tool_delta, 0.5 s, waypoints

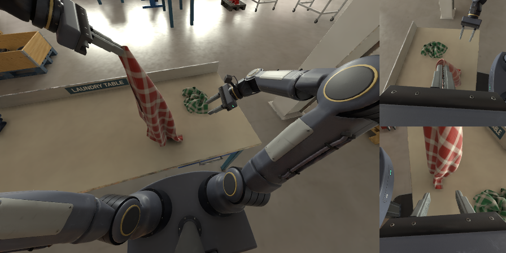R 98 471 413, -74 67 -2, -9 -7 99, 55. L -207 187 381, 56 72 41, 39 21 -90, 2. Base. Head -12 57. Camera 1570, 0 84 54, 100 0 0

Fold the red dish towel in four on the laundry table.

R527499517503516482500 L512481445498511529498 B500500500
